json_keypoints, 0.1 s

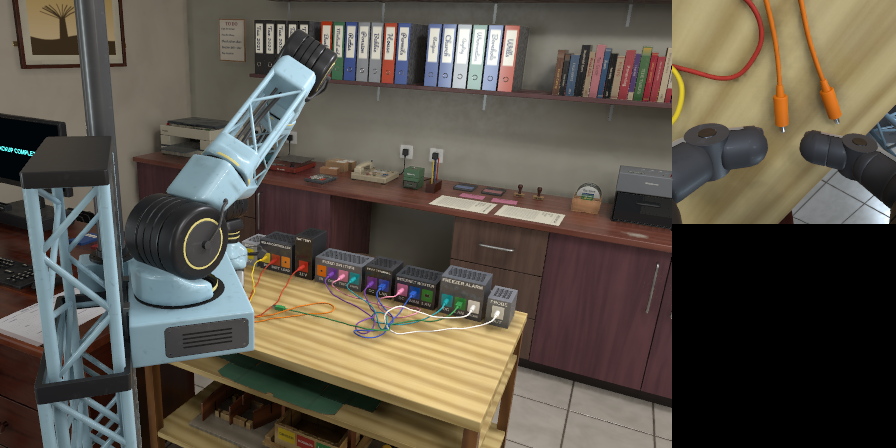R 225 463 860, -1 -9 -100, -23 -97 9, 20, tips 0 -23 158, 30 124 158, 0 21 160, -30 123 159. Base. Camera -5 -985 1565, 33 89 -31, 94 -34 4
{"arm": {"points": [225.9, 473.4, 979.1, 229.1, 482.6, 857.8, 219.9, 443.4, 861.3], "thumb": [0.0, -23.1, 157.7], "index": [30.3, 123.7, 158.0], "middle": [0.0, 20.7, 160.2], "ring": [-30.3, 122.9, 158.7]}, "base": [0.0, 0.0, 0.000]}

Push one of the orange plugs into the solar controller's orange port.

{"arm": {"points": [230.4, 472.9, 971.9, 233.0, 479.7, 850.8, 224.9, 445.4, 853.8], "thumb": [0.0, -19.1, 157.7], "index": [30.3, 124.5, 157.3], "middle": [0.0, 16.7, 160.2], "ring": [-30.3, 125.6, 156.1]}}
